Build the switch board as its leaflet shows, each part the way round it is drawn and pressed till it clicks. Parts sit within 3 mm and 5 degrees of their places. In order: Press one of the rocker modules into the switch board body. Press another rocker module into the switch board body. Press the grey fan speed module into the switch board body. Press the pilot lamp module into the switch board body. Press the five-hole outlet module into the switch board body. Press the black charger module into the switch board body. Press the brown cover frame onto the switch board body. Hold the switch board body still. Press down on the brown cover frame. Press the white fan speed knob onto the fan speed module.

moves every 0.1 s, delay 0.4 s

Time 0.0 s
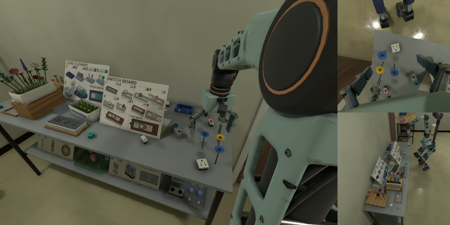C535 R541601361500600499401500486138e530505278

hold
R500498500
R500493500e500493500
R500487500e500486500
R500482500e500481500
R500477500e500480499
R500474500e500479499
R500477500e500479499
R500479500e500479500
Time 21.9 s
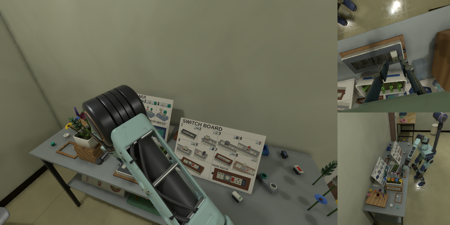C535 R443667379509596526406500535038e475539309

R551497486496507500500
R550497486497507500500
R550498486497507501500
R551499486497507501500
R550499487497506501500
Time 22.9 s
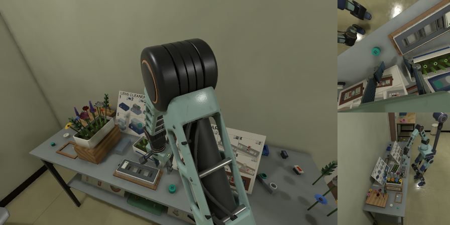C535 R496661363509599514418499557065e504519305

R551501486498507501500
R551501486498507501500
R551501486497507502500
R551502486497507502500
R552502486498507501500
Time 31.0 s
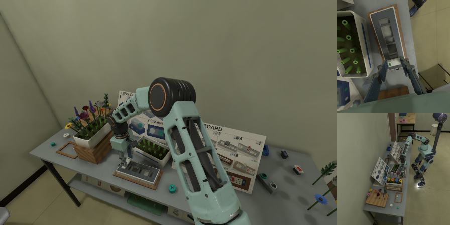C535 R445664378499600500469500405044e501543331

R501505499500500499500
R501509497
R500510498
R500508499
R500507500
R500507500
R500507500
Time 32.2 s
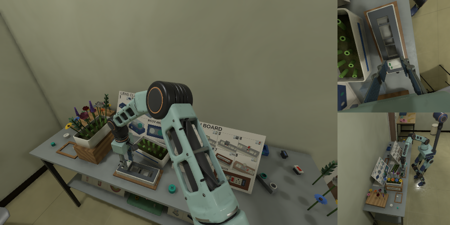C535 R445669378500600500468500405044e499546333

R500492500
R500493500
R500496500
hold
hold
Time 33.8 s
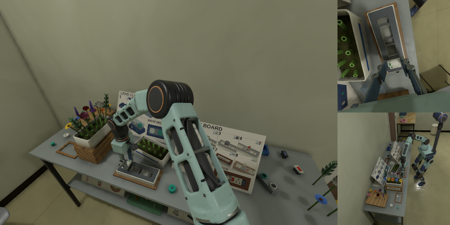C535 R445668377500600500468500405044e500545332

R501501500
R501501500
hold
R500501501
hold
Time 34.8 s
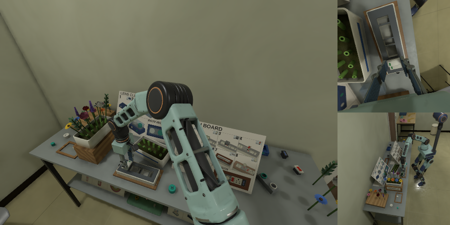C535 R445670377500600500468500405044e499546332

hold
hold
R500505500
R500509500
R500511500
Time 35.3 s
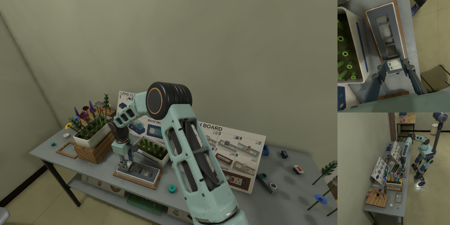C535 R445671377500600500468501405044e499547333

R500509500
R500511500
R500513500
R500511500
hold
R500505499
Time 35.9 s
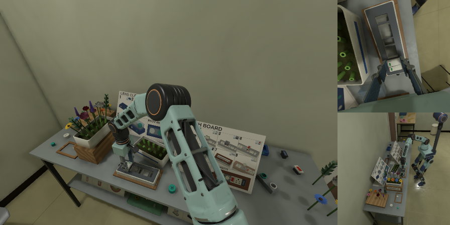C535 R445673378500600501468501405044e498548334

R500502499
R500499499
R500496499
hold
R500497500
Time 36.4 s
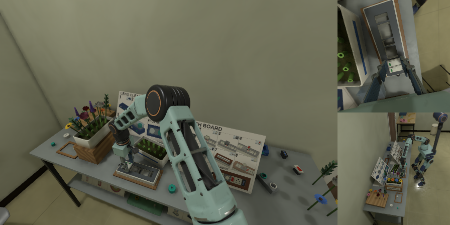C535 R445674378500600500468500405044e498549334

hold
hold
hold
hold
hold
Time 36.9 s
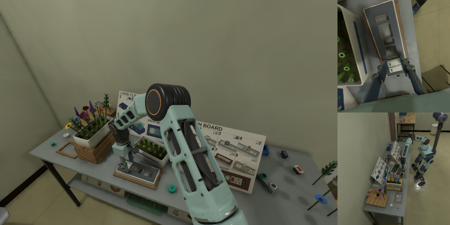C535 R445673377500600501468501405044e498548333

R500501500
R500503500500500500517
hold
hold
hold
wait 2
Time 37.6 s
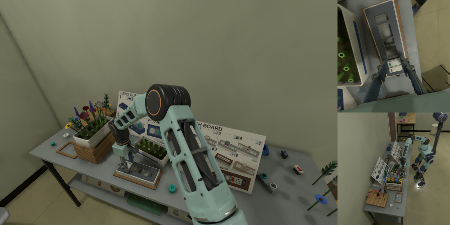C535 R445674377500600500468500405044e498548333

R501488500
R504475501
R516467504500504500500
R528466507500509500504
R537465511499513500500
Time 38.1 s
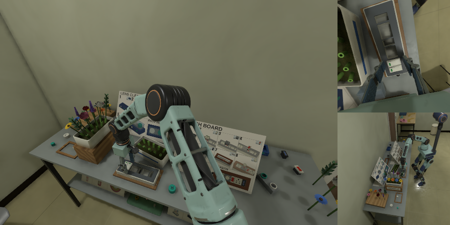C535 R446674377500600500468500405061e498548333

R540466512499516500500
R541467513499517500500
R540467513500516500500
R540467513500517499500e522484489
R540467513499517499500e520487490
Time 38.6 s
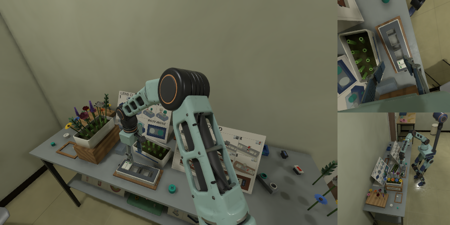C535 R458655381500600501454500411065e507537328

R540468515499516500500
R540468515499516500500
R541468515500517500500
R541470515500517499500
R541471516499517499500
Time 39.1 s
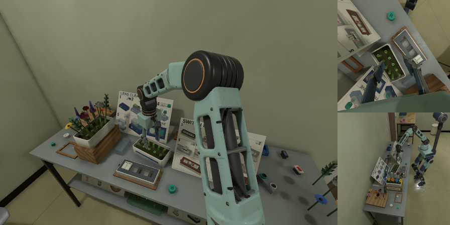C535 R480637388500600500429500430065e520527321

R542473516499516500500
R544475517500516500500
R546476517500517500500
R546480518500517500500
R547485518500516499500
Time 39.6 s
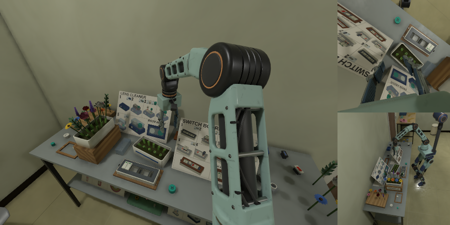C535 R503620397500600500410500456065e527523317

R549489518500517499500
R549494518500516500500
R550500518500515500500
R551505518500513500500
R548511517500508500500
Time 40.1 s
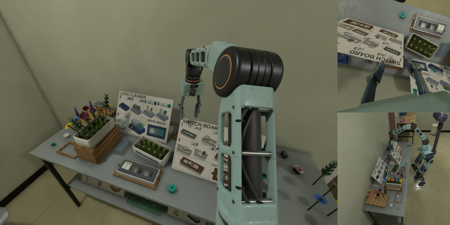C535 R528609406500600500401500486065e534524319

R548517517501503499500
R546524516
R542528515
R538534513
R535539512
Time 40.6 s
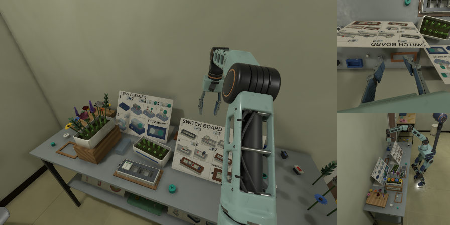C535 R556612415499600499400499509065e543534328

R530544510
R525546508
R520549507
R516550506
R511549504
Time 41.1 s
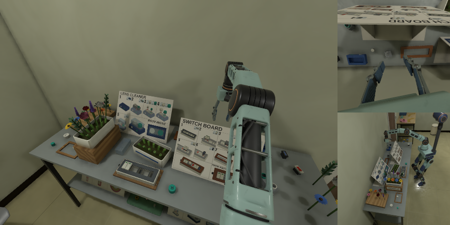C535 R577630422500600499400500509065e554551337

R507545503
R504537502
R502527501
R500514500
R500504500
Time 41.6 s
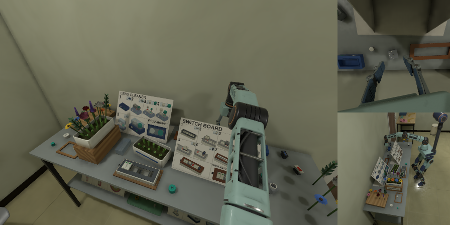C535 R586657425500600499400500508065e559569342

hold
hold
hold
hold
hold
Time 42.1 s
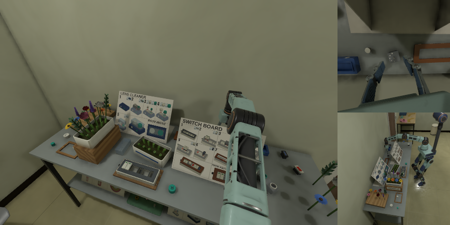C535 R587666425500600500400500508065e560575344

R499508500
R498516500499499500500
R498520499
R500519500
R500517500
R500515500
R500508500
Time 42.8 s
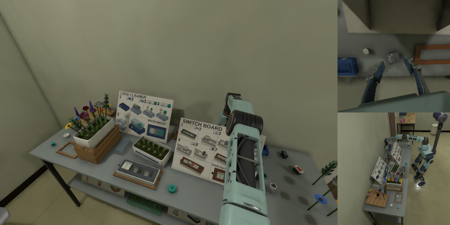C535 R586671425500600499400500508065e560577344

hold
hold
R500500500500500500460
R500500500500500500460
R500500500500500500460
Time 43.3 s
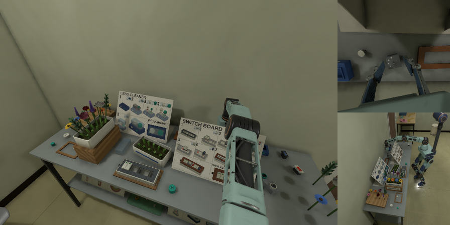C535 R586678425500600499400500508065e560582345

R500500500500500500460
R500500500500500500490
R500500500500500500490
R500500500500500500490
hold
hold
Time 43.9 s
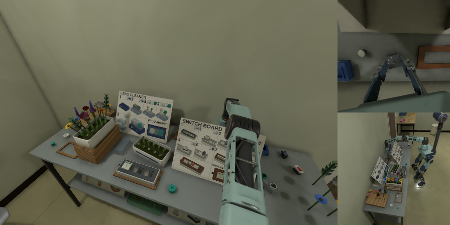C535 R586678425500600499400500508044e560582345

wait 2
R500487501
R499472501
R498458502
R497451503
R495446504500498500500
R491448502500494500500
R488448500500491500500
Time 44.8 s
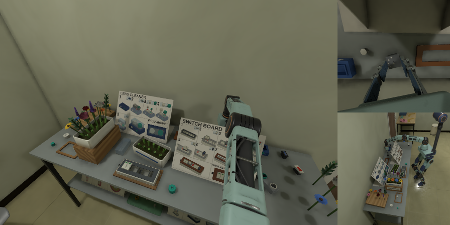C535 R586672425500600499400500508044e560579345

R486450498499489500500
R482451497499488500500
R477452496500487500500
R473455492500488500500
R470457490500488500500e491468488
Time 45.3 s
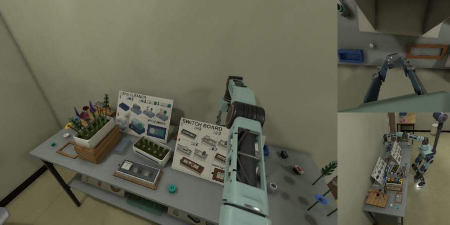C535 R583647427500600500400500501044e557567343

R466462488499487500500e490469484
R463466485499487501500e486468483
R458471483500487501500e484466482
R457477482500488500500
R454483480499488500500
